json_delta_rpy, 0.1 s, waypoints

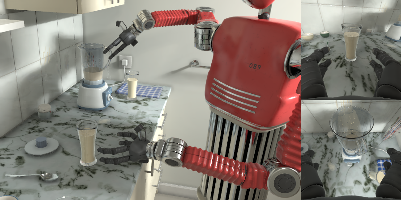R 231 -680 312, 51 -49 -71, -69 -72 0, 126, tips 18 -92 135, 18 92 135, -18 91 135, -18 -92 135. L 488 -176 105, 50 -84 -21, -86 -51 0, 105, tips 18 61 147, 18 -60 146, -18 -60 147, -18 60 147. Camera 889 613 651, -53 -76 -38, -83 56 5

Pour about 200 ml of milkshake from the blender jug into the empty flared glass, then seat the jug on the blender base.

{"done": true}
